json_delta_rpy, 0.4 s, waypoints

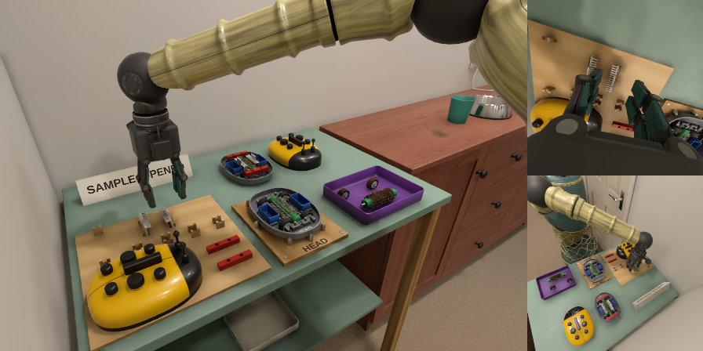R 889 -66 889, 1 1 -100, -21 -98 -1, 51. Camera 336 172 1244, 63 -60 -49, -69 -72 -1

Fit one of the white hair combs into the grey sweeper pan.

{"arm": {"position": {"x": 0.1, "y": 0.2, "z": -36.4}, "grip": 0.15}}
